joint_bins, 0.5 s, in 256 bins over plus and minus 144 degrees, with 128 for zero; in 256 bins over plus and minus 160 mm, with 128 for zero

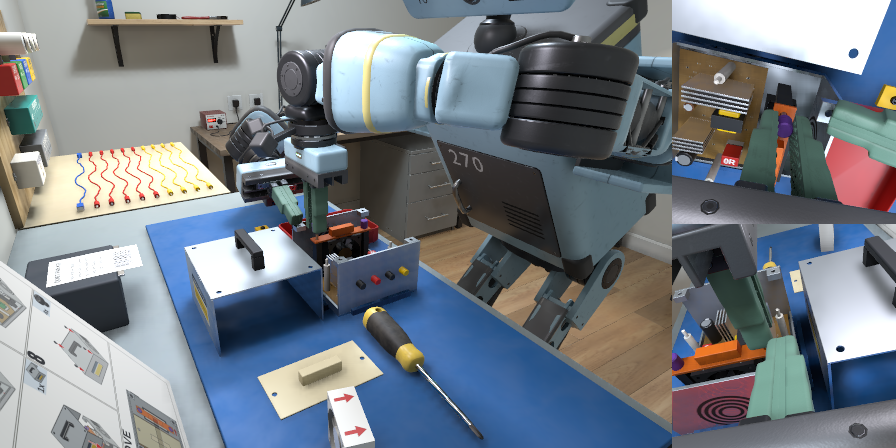R joints 100 37 -72 99 -58 42 -52, 528 5 107, 0 93 -36, 100 0 1, 0. L joints 133 18 -93 92 -78 90 -107, 509 44 105, 0 0 -100, 1 -100 0, 11. Torso joints 357. Base. Camera 768 583 365, -44 -80 -40, -88 48 -1

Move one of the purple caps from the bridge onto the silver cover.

128 128 128 128 128 128 128 0 131 129 130 121 130 133 121 0 128 128 128 128
